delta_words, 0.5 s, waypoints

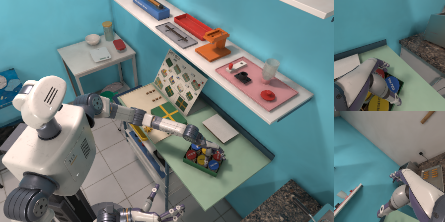R 14 820 345, 68 -3 74, 73 -8 -68, 96, tips 15 -12 123, 21 106 124, 4 106 125, -13 107 122, -28 104 102. L 273 1156 690, 20 84 -50, -93 0 -37, 92, tips 15 10 124, 22 -103 125, 6 -91 126, -10 -40 66, -21 -39 59. Camera 1248, 1 74 68, 100 -1 0

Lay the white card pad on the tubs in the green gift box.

R up 1 L up 8 away 4 tipaway 2 cw 2 close 11t500491501i502509500m501498499r500500500l500500500
